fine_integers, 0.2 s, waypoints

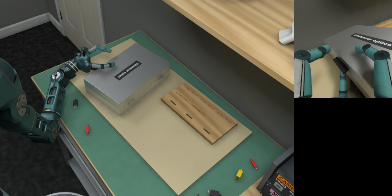R 636 106 961, 78 -60 -15, -53 -51 -68, 69, tips 0 -42 153, 36 21 153, -39 22 152. Base. Camera -152 -642 1900, 55 37 -75, 57 -82 1
63566,10604,96074,-17716,15198,-20022,6930,0,-4193,15257,3643,2103,15281,-3884,2243,15180,0,0,0

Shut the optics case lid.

63259,6864,95881,-17836,15317,-20440,6720,0,-4200,15255,3634,2098,15288,-3599,2051,15232,-15,0,-19
